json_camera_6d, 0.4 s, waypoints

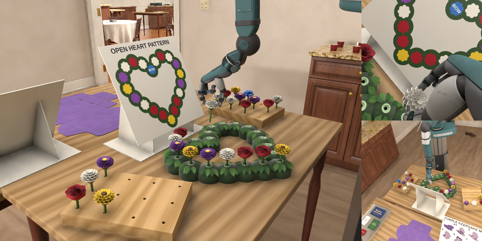R 108 -66 1094, 1 92 38, -88 -17 45, 27, tips 15 17 124, 16 73 125, 7 44 65. Camera 506, -1 -93 -38
{"arm": {"position": [0.108, -0.066, 1.094], "rotation": [-0.479, 0.340, -0.809, -0.878, -0.174, 0.446], "gripper": 0.027, "thumb": [0.015, 0.017, 0.124], "index": [0.016, 0.073, 0.125], "middle": [0.007, 0.044, 0.065]}}

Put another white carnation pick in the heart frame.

{"arm": {"position": [0.051, -0.026, 1.040], "rotation": [-0.327, 0.362, -0.873, -0.945, -0.122, 0.304], "gripper": 0.012, "thumb": [0.015, 0.023, 0.123], "index": [0.016, 0.068, 0.124], "middle": [0.007, 0.044, 0.065]}}
